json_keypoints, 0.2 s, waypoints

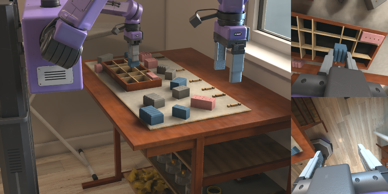R 476 -489 318, 0 0 -100, 0 -100 0, 94. L 392 364 111, 1 0 -100, 20 -98 1, 32. Base. Camera 46 -1490 679, 20 91 -37, 98 -21 -1
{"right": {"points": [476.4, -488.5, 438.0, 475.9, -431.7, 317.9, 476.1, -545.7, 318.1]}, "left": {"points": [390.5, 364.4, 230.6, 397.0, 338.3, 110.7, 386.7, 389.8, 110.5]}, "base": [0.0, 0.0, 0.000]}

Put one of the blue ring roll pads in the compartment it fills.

{"right": {"points": [476.2, -488.5, 438.0, 475.8, -431.8, 317.9, 476.1, -545.8, 318.1]}, "left": {"points": [349.4, 420.7, 229.5, 353.9, 400.0, 109.4, 345.8, 442.3, 109.6]}}
